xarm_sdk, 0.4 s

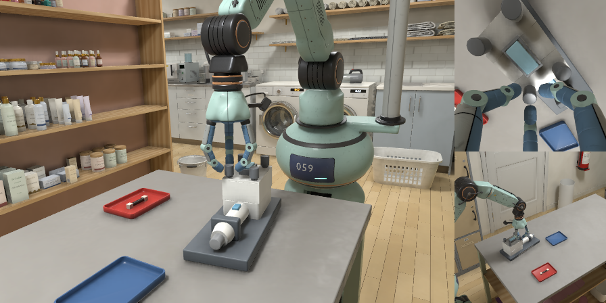R 519 -45 937, 1 0 -100, 89 46 1, 28, tips 0 -22 147, 19 11 146, -19 11 146. Base. Camera 1119 284 1145, -84 -47 -26, -48 88 -3
arm.set_servo_cartesian([518.7, -45.2, 937.4, 179.6, 0.2, 117.6])
arm.set_gripper_position(167)
arm.move_thumb(0.0, -22.0, 146.5)
arm.move_index(18.6, 10.8, 146.2)
arm.move_middle(-19.3, 11.4, 146.4)
base.move(0.0, 0.0, 0.0)

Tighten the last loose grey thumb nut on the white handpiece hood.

arm.set_servo_cartesian([518.7, -45.3, 937.4, 180.0, 0.3, 172.8])
arm.set_gripper_position(169)
arm.move_thumb(0.0, -22.2, 146.6)
arm.move_index(18.2, 10.5, 145.7)
arm.move_middle(-19.6, 11.5, 146.6)
base.move(0.0, -0.2, 0.0)
